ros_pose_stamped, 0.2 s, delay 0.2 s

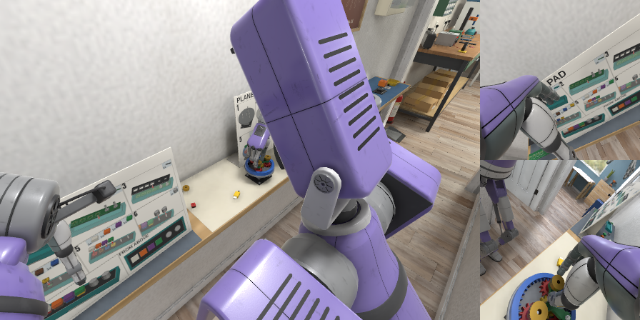R 445 -314 979, 1 0 -100, -15 99 0, 18, tips 15 24 125, 16 70 126, 7 44 74, -10 40 66. L 391 308 1173, 0 0 -100, -100 0 0, 96, tips 15 12 123, 21 -106 124, 4 -106 125, -13 -107 122. Base. Camera 33 302 1544, 50 -62 -61, -76 -65 3
right_pose: {position: {x: 0.4454, y: -0.3137, z: 0.9787}, orientation: {x: -0.075, y: 0.997, z: 0.001, w: 0.004}}
right_gripper: {position: 0.0182}
right_thumb: {thumb_x: 0.0151, thumb_y: 0.0236, thumb_z: 0.1247}
right_index: {index_x: 0.0156, index_y: 0.0700, index_z: 0.1258}
right_middle: {middle_x: 0.0067, middle_y: 0.0436, middle_z: 0.0741}
right_ring: {ring_x: -0.0098, ring_y: 0.0404, ring_z: 0.0659}
left_pose: {position: {x: 0.3909, y: 0.3079, z: 1.1733}, orientation: {x: -0.707, y: 0.707, z: 0.000, w: 0.001}}
left_gripper: {position: 0.0960}
left_thumb: {thumb_x: 0.0150, thumb_y: 0.0120, thumb_z: 0.1231}
left_index: {index_x: 0.0211, index_y: -0.1056, index_z: 0.1242}
left_middle: {middle_x: 0.0040, middle_y: -0.1062, middle_z: 0.1253}
left_ring: {ring_x: -0.0126, ring_y: -0.1069, ring_z: 0.1215}
base: {forward: 0.0000, left: 0.0000, turn_left: 0.000}

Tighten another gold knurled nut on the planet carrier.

right_pose: {position: {x: 0.4454, y: -0.3126, z: 0.9789}, orientation: {x: -0.241, y: 0.970, z: 0.001, w: 0.000}}
right_gripper: {position: 0.0183}
right_thumb: {thumb_x: 0.0151, thumb_y: 0.0237, thumb_z: 0.1247}
right_index: {index_x: 0.0156, index_y: 0.0698, index_z: 0.1258}
right_middle: {middle_x: 0.0066, middle_y: 0.0436, middle_z: 0.0742}
right_ring: {ring_x: -0.0098, ring_y: 0.0404, ring_z: 0.0657}
left_pose: {position: {x: 0.3910, y: 0.3082, z: 1.1732}, orientation: {x: -0.707, y: 0.707, z: 0.000, w: 0.000}}
